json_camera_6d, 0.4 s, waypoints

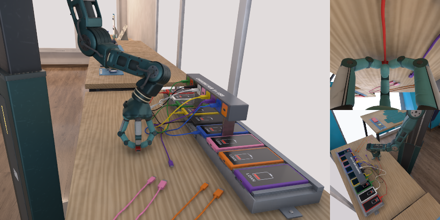R -85 121 788, 1 100 1, 93 -1 -37, 10, tips 0 -17 137, 15 9 137, 4 -2 128. Base. Camera 412, 4 -93 -36
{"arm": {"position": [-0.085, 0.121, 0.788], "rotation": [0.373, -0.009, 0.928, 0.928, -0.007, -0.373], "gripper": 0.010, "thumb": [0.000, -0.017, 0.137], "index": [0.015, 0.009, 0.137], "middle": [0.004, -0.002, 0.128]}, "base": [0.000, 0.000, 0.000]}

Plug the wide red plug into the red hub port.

{"arm": {"position": [-0.085, 0.113, 0.785], "rotation": [0.373, -0.002, 0.928, 0.928, -0.009, -0.373], "gripper": 0.000, "thumb": [0.000, -0.011, 0.132], "index": [0.006, 0.004, 0.130], "middle": [0.001, 0.000, 0.130]}, "base": [0.000, 0.000, 0.000]}
